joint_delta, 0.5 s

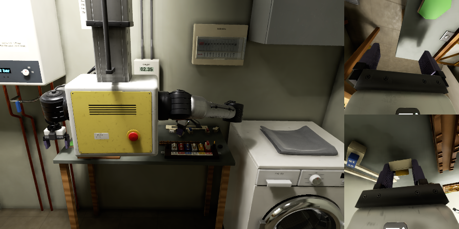R joints 60 57 -78 99 -103 68 -24, 517 -302 42, 10 20 -97, -91 42 0, 46. L joints 100 -16 133 128 -71 -53 -114, 327 394 55, 0 0 -100, 0 -100 0, 94. Torso joints 410. Base. Camera -829 -147 698, 93 -7 -37, -6 -100 2

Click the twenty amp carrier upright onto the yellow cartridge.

R405562570498656297335490 B500500500
